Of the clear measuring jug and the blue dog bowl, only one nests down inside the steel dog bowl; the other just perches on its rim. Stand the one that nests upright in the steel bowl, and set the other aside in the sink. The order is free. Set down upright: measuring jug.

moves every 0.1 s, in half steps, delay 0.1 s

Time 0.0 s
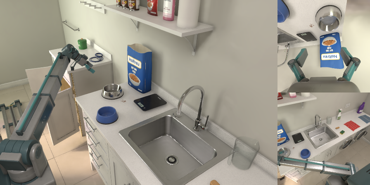C531 R412681628564574522468500595096e374646591

hold
R500502496504504502500
R502508487509510504495
R503514477515518510500
R504520469522524513497
R505522462526530515500
R506524461527532518497
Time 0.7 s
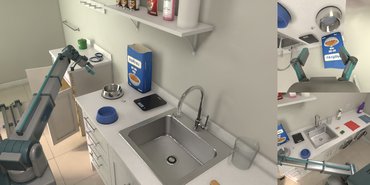C531 R413684624562575522479489597089e376648586

R507524459529534519500
R507526459529534519497
R505526458529534519500
R504524460527534518500
R504524460527534518497
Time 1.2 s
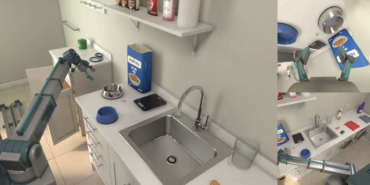C531 R414689615557579523506468594082e379651577

R506524461527534518494
R507526459527534518500
R507526459527534518500
R505526458526534520497
R504524460526534520494
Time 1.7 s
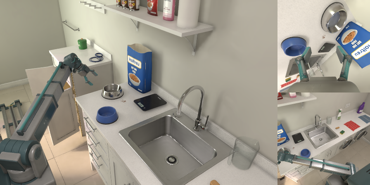C531 R415694607553581525534453581075e383655567

R504524460524534519500
R507524459524536519500
R507524459524536519500
R506524461523536520495
R504524460523536520500
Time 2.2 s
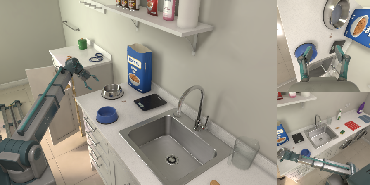C531 R417699598548584527560446560069e386658558

R504524460523536520500
R507524459523536520500
R507524459522536520497
R506524461521536521500
R504524460521538521500
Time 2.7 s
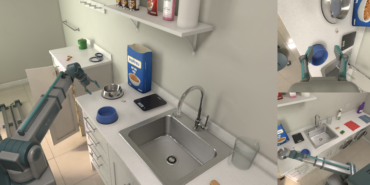C531 R418704590543585529578449535062e389661550

R505524458521538521500
R505526458521538521497
R504526460519536521500
R506526461519536521500
R507524459519538521500
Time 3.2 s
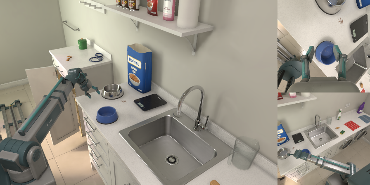C531 R419710581537587531592461501059e392666539

R507524459519538521500
R505524458518538522500
R504524460518538522500
R504524460518536522500
R505522462517534520500
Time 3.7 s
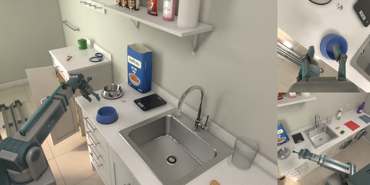C531 R420715572532589534593477471059e395670529

R505520467513530518500
R504516473513526515500
R503512481508518511500
hold
R500502496501504503500
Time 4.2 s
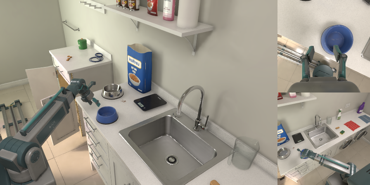C531 R421719566529589536587491452059e397673522

hold
hold
R510526507
R519552516
R528580525
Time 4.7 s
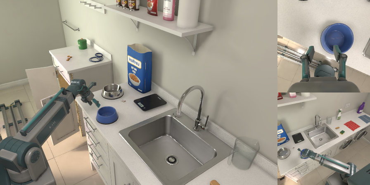C531 R422721566528589536587492451059e398675523

R530590530
R526582529
R522566524
R513542515
hold
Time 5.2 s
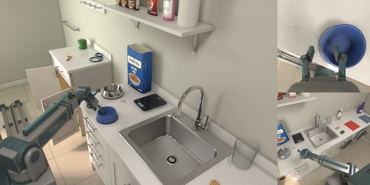C531 R428737572528589536587492451059e403688529

hold
R500500500500500500460
R500500500500500500460
R500500500500500500460
R500500500500500500460
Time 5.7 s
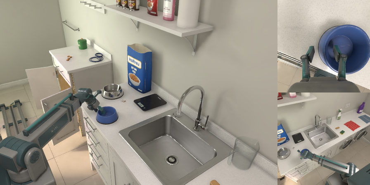C531 R428739573528589536587492451050e403689529

R500500500500500500460
R500500500500500500469
hold
hold
R500496500
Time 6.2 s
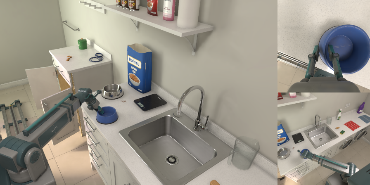C531 R428739573528589536587492451028e403689529

R503478499
R505454498
R525434490500504500500
R543428481500508500500
R559446476500510500500
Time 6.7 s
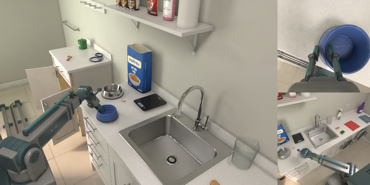C531 R430731572528589536586492450028e405681528

R560470474501510498500
R543488481
R522496491
hold
hold
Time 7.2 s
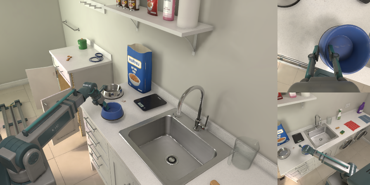C531 R439726568530589535584493446028e411678526

hold
R523500489498504499500
R551500478498508499500
R585500464500514500500
R609500456500518500500
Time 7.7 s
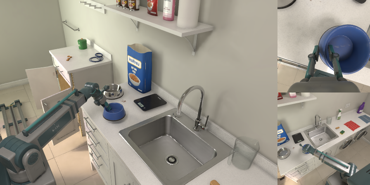C531 R446726565532589533582492443028e416678525

R621502449500520500500
R628502445499522497500
R628502445499522497500
R628500445499522497500
R630500446498522499500
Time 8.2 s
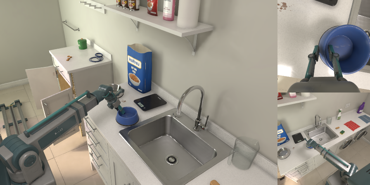C531 R470726556536589529573493432028e432678520

R630502446498522499500
R630502446498522499500
R628502445499520497500
R628500445499520497500
R628502445501520498500
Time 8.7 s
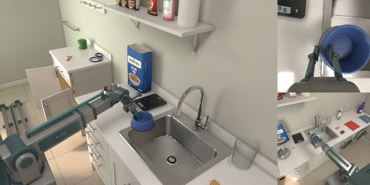C531 R500727544540589522561492421028e459679514

R628502445500522500500
R627508447498522499500
R619528450498520499500
R607554455498518499500
R582586465498514499500
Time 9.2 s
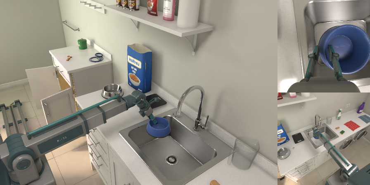C531 R524730534542589516549492413028e478680511

R556610477499510497500
R529628487
R511634492
R502636496
R499634497
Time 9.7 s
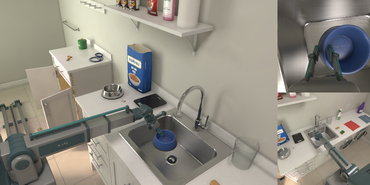C531 R534758530544589514544492411028e488705508

R498626499
R498612499
R500586500
R500560500
R500534500
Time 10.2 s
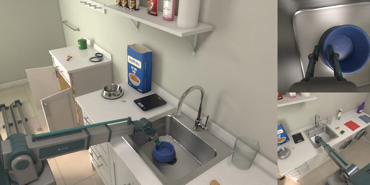C531 R534780530544589514544492411028e488724509

R498518499
hold
hold
R498506499501500503528
hold
hold
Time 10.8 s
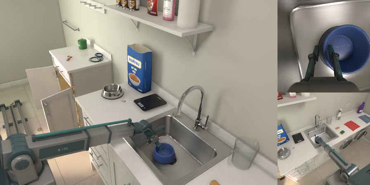C531 R534781530544588514544492411028e488725509

hold
hold
hold
R502494501
R502472501
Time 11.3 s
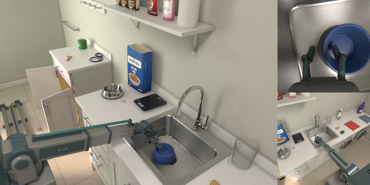C531 R534782530543589514544493411056e489726508

R500442500
R500406500
R500380500
R502362501
R501358498
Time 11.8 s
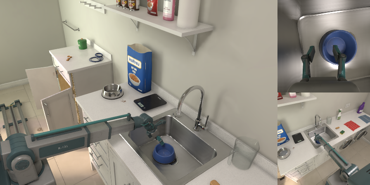C531 R534766530543589514544493411056e488714508

R505358489
R511364474500502500500
R521378448501504498500
R532394422501506498497
R542418398504508497500
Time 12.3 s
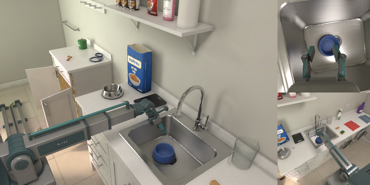C531 R537735523544589514543493410055e490685502

R547438383504510497500
R554454377504510497500
R560464375504510497500
R569466378504510497500
R577466382504510497497
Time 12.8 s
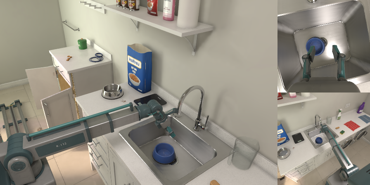C531 R547725500546588513537495407053e497678485

R583466387504510497500
R589466392504510497496
R595464398504512496500
R602464403504512496500
R608464408504510497500
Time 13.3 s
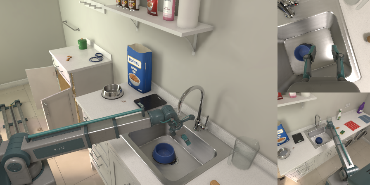C531 R568717475549586513529498404048e516671462

R612466415504510497500
R617466422504510497500
R621466431504510496497
R625466437504510496497
R629466443505510498500
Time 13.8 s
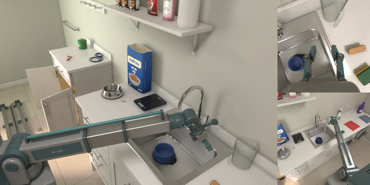C531 R593710459552585512522500403045e539665449

R630466449505510498500
R633466452505510498500
R630468458504510496500
R626470462504510496500
R606474470504508497500
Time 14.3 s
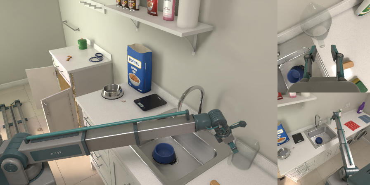C531 R618703450553584511516503401045e561660443

R585480477503506499500
R551488487501504498500
hold
hold
hold
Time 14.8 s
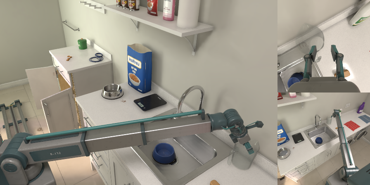C531 R632700447555583511512505401045e576657439

R500500500
hold
R506508501
R516524504
R529540505
R535552506
R538554508
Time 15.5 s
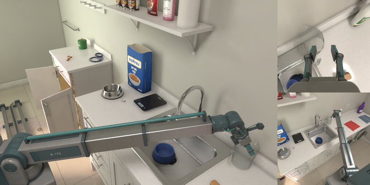C531 R636705447555583511512505401045e580661440

R538556508
R537554507
R532550507
R524538505
hold
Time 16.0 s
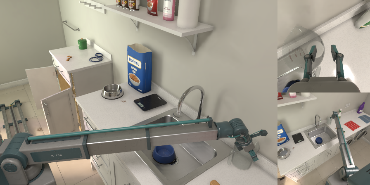C531 R642715449555583511512505401045e586670441

R506508501
hold
R500500500500500500460
R500500500500500500460
R500500500500500500460
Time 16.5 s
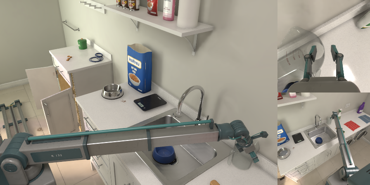C531 R644717449555583511512504401037e588672441

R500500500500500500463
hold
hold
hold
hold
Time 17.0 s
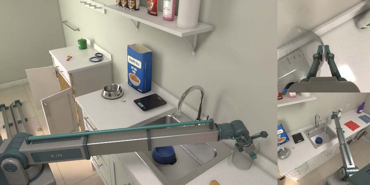C531 R644717449555583511512504401006e588672441

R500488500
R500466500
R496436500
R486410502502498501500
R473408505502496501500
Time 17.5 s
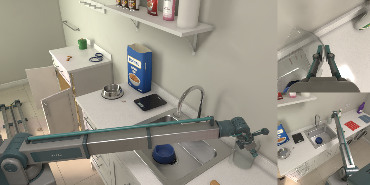C531 R643709449555583511512504401009e587665441

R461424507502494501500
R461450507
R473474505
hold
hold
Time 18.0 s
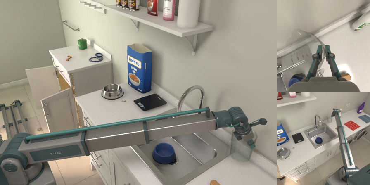C531 R637698450554583512515505401009e582655441

hold
R471500504500496500500
R441498511500494500500
R403498516502490501500
R379496523502486501500
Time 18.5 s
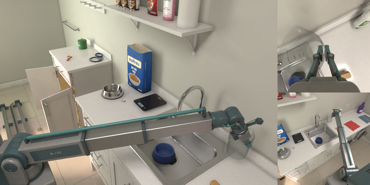C531 R629698451554583514518505402006e574655442

R365498525502484501500
R361496527502484501500
R360496531502484501500
R361496534504484502500
R360498535503484504500
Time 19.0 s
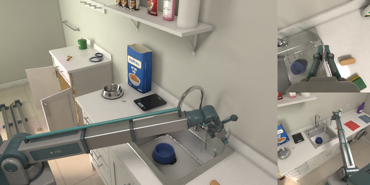C531 R600698457551583521529506405005e546655443

R361498538501484503500
R361498541501484503500
R362498543502482501500
R363498546504482502500
R364498549504482502500
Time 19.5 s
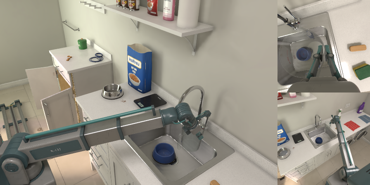C531 R571698465548583528541507409005e519656447

R366498554503484504500
R369498558501484503500
R371498561501484503500
R371498566502482501500
R374496569504482502500
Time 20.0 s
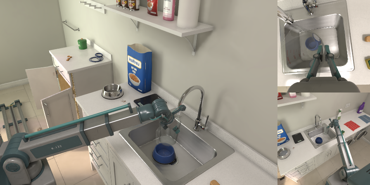C531 R545697476543584533550508414005e499656452

R376498575504482502500
R380498581503484504500
R384498585503484504500
R389496592503484504500
R394496597502482501500
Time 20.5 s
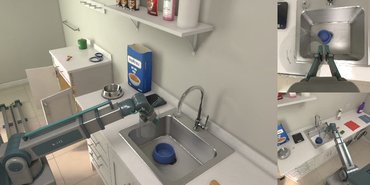C531 R517697494537584540561510421005e473656464

R400498602502482501500
R405498607502482501500
R409498611503484504500
R414496616503484504500
R418496620503482504500
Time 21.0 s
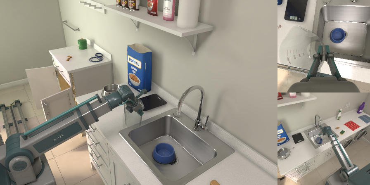C531 R498697514532584544569511429005e460656477

R423496623504482502500
R429498625504482502500
R434498628504482502500
R438498630504482502500
R441496632503482504500
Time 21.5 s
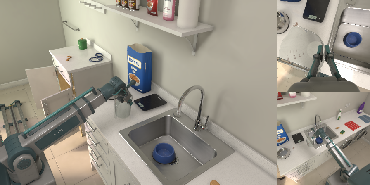C531 R481696543525583549578513439005e449656500

R443496633503484504500
R447496634503484504500
R450498636502484501500
R453498635502482501500
R457498637504482502500
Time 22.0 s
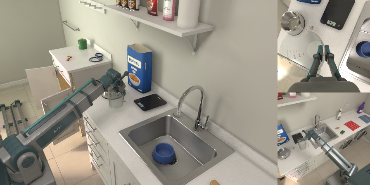C531 R471696569518583552584514448005e445655519

R458496638504482502500
R461496637503484504500
R463498638501484503500
R466498637501484503500
R468498632502484501500
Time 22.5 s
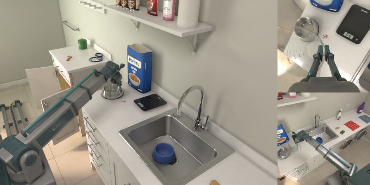C531 R462696598511583555590516459005e443654544

R474496610504486502500
R481496584504490502500
R489498550
hold
hold
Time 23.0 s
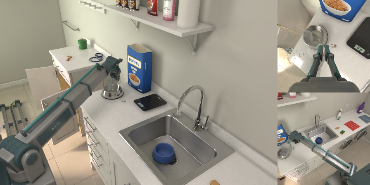C531 R457695618506582557593517466005e442654564

hold
hold
R497500523498500499500
R497500550496500494500
R495502582496500491500
R494506602495500488500
